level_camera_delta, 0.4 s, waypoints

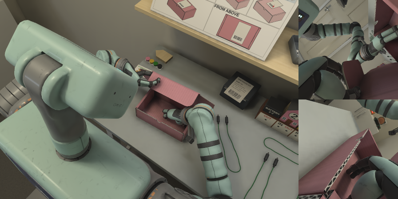R 105 838 450, 11 97 22, -85 -2 52, 64, tips 12 1 105, 18 78 106, 4 78 105. L 26 660 536, 99 9 15, -16 17 97, 20, tips 18 -29 102, 16 -62 105, 4 -62 104. Base. Camera 1653, 0 83 55, 100 0 0

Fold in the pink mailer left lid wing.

R501509502499500498501t501500500i501500500m500500500 L445492510459500527538t491529502i502490501m500493501 B500500500
